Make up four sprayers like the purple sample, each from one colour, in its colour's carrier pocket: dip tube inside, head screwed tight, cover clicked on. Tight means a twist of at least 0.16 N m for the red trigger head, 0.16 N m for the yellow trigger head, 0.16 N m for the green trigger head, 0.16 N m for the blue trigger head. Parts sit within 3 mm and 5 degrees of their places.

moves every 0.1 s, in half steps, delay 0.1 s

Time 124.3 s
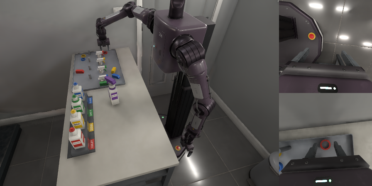C544 R417684601494595531598500521057e487586573 L592797396501600501526500403110e587653386

hold
hold
R501496496
R503496493
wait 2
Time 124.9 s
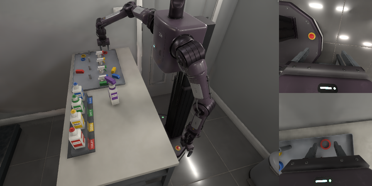C544 R417684601493595531598500521057e488585573 L592797396501600500526500403110e587653386

R502500500
R502508498
R502518498
R502522498
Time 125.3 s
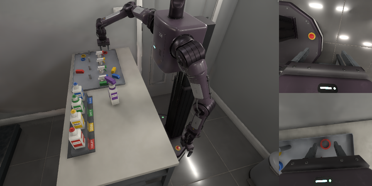C544 R417685601493595531598500521057e487586573 L592797396501600500526500403110e587653386

R502522498500498500460
R502514498500500500460
R504506499500500502460
R502500500
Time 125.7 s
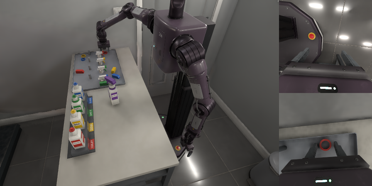C544 R417690601494595531598499522057e485587572 L592797396501600500526500403110e587653386

hold
R502498498500500500460
R502498498
hold
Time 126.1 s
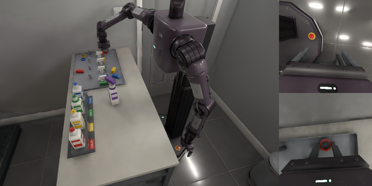C544 R417691601493595531598500522040e486587572 L592797396501600500526500403110e587653386

hold
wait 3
R504472499
R504442497
R502424488
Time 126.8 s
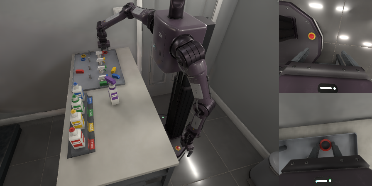C544 R417687601493595531598500522041e488586574 L592797396501600500526500403110e587653386

R500418476
R495422456
R491434435500498498500
R487448413500494498500
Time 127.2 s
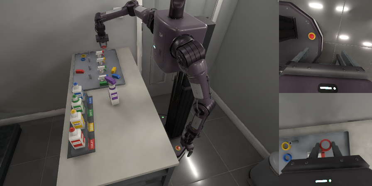C544 R416672595492595531598501522041e491584576 L592797396501600500526500403110e587653386

R487460397500492500500
R485464385500488500500
R484464379500484500500e463476472
R484466379500482498500e458466465
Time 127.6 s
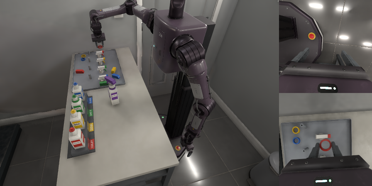C544 R412661570490595530595500530041e484579571 L592797396501600500526500403110e587653386

R484466381500480498500e457460459
R484466379500476500500e458458454
R484466379500472500500e459464452
R486466379500470500500e460460444
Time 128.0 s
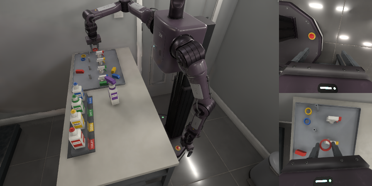C544 R407655547486595529590500544040e477573564 L592797396501600501526500403110e587653386

R484466379500470500500e461458438
R484464379498472500500e464454429
R484466379498472500500e467454422
R484466379500474500500e471454414
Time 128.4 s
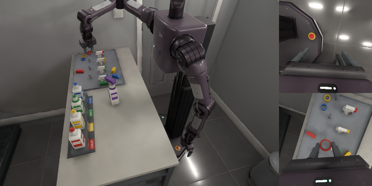C544 R403647520480595525578500563040e468563550 L592797396501600501526500403110e587653386

R484466381500478500500e475464411
R484466381498480500500e477476411
R484468383498482500500e483474401
R486476393500488500500e490478402
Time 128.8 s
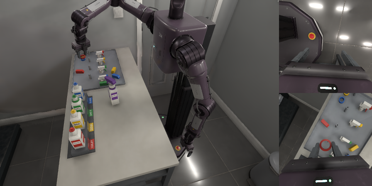C544 R398640493476595521565500576040e462555531 L592797396501600501526500403110e587653386

R489486409500492500500
R491502437498494500500
R496514464498494502500
R500512486
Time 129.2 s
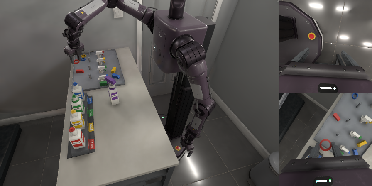C544 R395637472475595519560499580040e460553513 L592797396501600501526500403110e587653386

R502504498
hold
hold
hold
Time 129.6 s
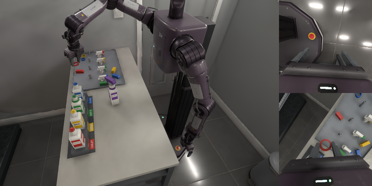C544 R395639470474595518558500581040e459554512 L592797396501600501526500403110e587653386

hold
R501500506
hold
hold
hold
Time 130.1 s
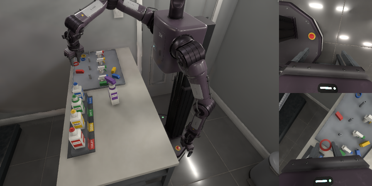C544 R394639471474595518558500581040e459554512 L592797396501600501526500403110e587653386

B500501503
B501505513
B503510526
R503498495502500500500 B505515539
B506519551
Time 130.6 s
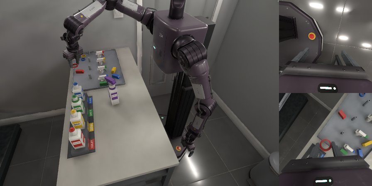C544 R394639459473595516554501584040e456554500 L595797395501600500532500405110e592653384

B506523560
B506526567
B506527570
B507527572
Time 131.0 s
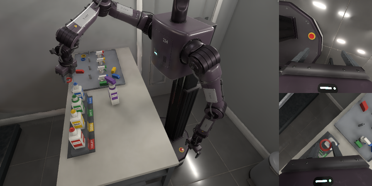C544 R397640422471595513539500592040e451554476 L605797392501600501547500412110e603653381

B507526570
B506525565
B505522559
B505518550
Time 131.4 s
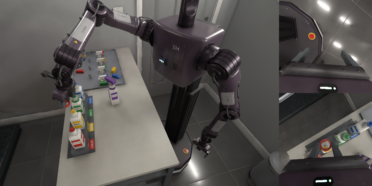C544 R410640376469595506518499598040e451554440 L620797392501600501565500424110e620653381

B504514538
B503509524
B501504511
hold
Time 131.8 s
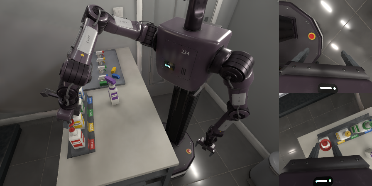C544 R422639351468595503506499600040e454554420 L628797393500600501573501432110e629653382

R498498506498500499500
hold
hold
hold
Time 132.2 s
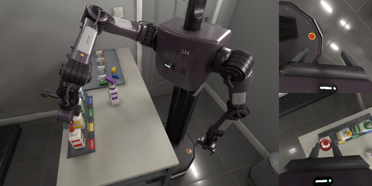C544 R421639351469595502506500600040e454554420 L628797393501600501574500432110e629653382

hold
hold
hold
R500512504
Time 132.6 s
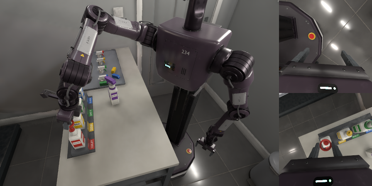C544 R422639351469595502506500600040e454554420 L628797393501600501574500432110e629653382

R500524504500502500500
R498526504
R499520502
R501510503
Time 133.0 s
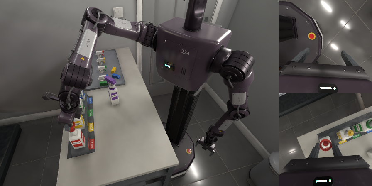C544 R421644351469595502507500600040e454556419 L628797393501600501574500432110e629653382

hold
hold
hold
R501508503
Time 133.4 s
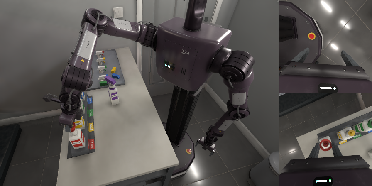C544 R421645351469595502507500600040e453557419 L628797393501600501574500432110e629653382

R501516503499500502500
R501518503
R499518502
R499516502
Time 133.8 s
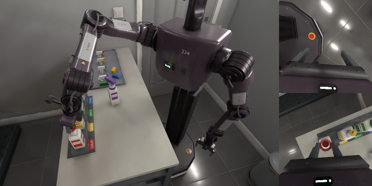C544 R422648351468595502506500600040e453558419 L628797393501600501574500432110e629653382

R502514501
R502518501
R501520503
R501520503
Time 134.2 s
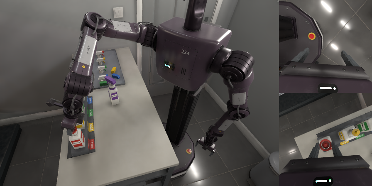C544 R421653351468595502507500600040e452561418 L628797393501600501574500432110e629653382

R501518503
R501516503
R501514503
hold
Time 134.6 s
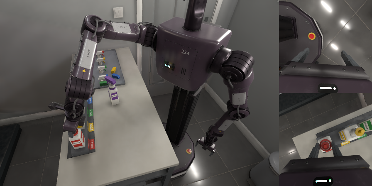C544 R421657351468595502507500600040e452563418 L628797393501600501574500432110e629653382

hold
hold
R501498503500500500514
R501500503500500500513
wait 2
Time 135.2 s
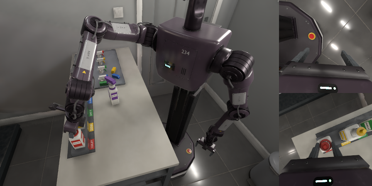C544 R421658351468595502507500600040e452563418 L628797393501600501574500432110e629653382

hold
hold
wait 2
R501476503
R501454503
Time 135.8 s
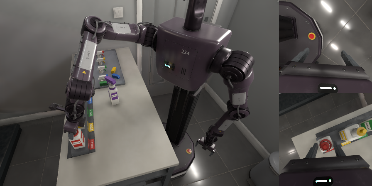C544 R421657351468595502507500600053e452563417 L628797393501600501574500432110e629653382

R501438503
R501432503e514464504
R500438500
R501452503
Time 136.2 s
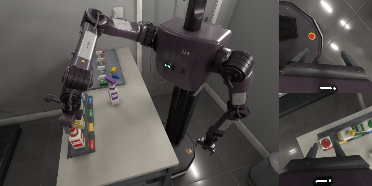C544 R421642351468595502506500600053e454555420 L628797393501600501574500432110e629653382

R501474503
hold
hold
B500499499
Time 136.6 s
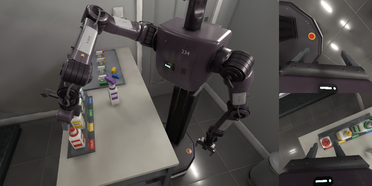C544 R421639351468595502506500600053e454554420 L628797393501600501574500432110e630653382

B497494491
B493485477
B488474461
B484465448
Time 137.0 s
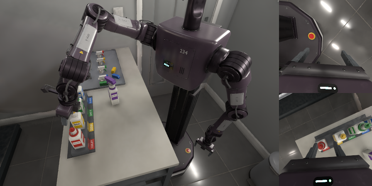C544 R417639361468595504511500599053e453554427 L625797394500600502570501429110e627653383

B481460439
B479457434
B479457434
B480460438
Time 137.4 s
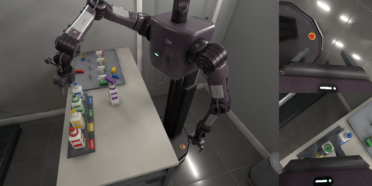C544 R399639412469595509530500595053e448554466 L610797404501600501556500417110e611653391

B483466447
B488474460
B493484475
hold
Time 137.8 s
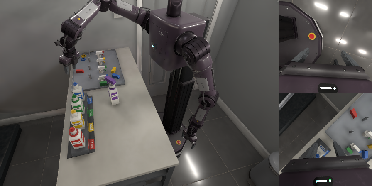C544 R393639454471595513544501590053e450554504 L600797413501600500542500409110e596653401

hold
hold
hold
hold
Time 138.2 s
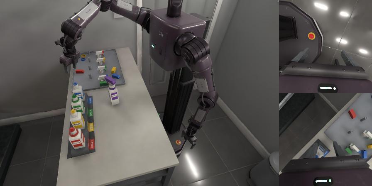C544 R393639451471595514544500590053e450554503 L600797411501600501542501409110e596653401

hold
R500498504
hold
hold
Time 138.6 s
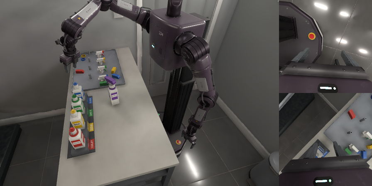C544 R393639453471595514545500590053e450554504 L600797412501600501542500409110e597653401

hold
R496506526500498500495
R490514556
R484522586500496502500
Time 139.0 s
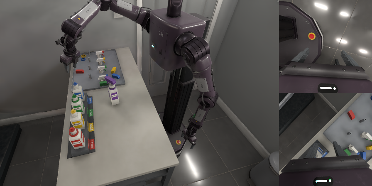C544 R392640456471595514544500590053e449554506 L600797412501600501542500409110e597653401

R480528606502492504505
R478530614502490502500
R476532614500488502500
R476532614500486504500e510542608
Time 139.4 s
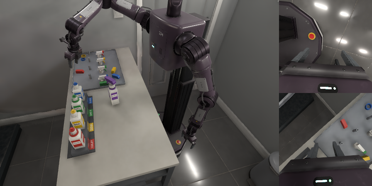C544 R387647479469594513538500593048e449556524 L600797412501600501542500409110e597653401

R478532616502486506500e514564612
R476532618502484506500e524568606
R476532616502482506500e536560596
R476530614502480508500e542556586
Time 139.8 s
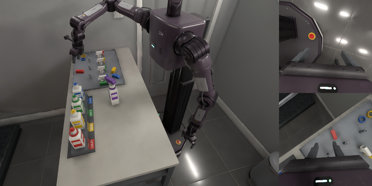C544 R381656509463592509525500597048e456571553 L600797412501600501542500409110e597653401

R476528612502480508500
R476530614502480508500
R478532612500482506500
R478532612500482506500
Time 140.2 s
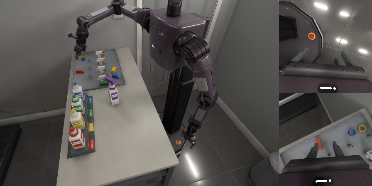C544 R376662531458591505512500599048e464578565 L600797412501600501542500409110e596653401

R476530612500484506500
R478530612500486506500
R478530612500488506500
R478530612500490504500
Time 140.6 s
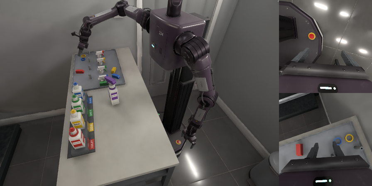C544 R371670557454589500500500600048e472583573 L600797412501600501542500409110e596653401

R478532610500492504500
R482534596502494504500
R486536578502496502500e474524476
R492538548e476526476
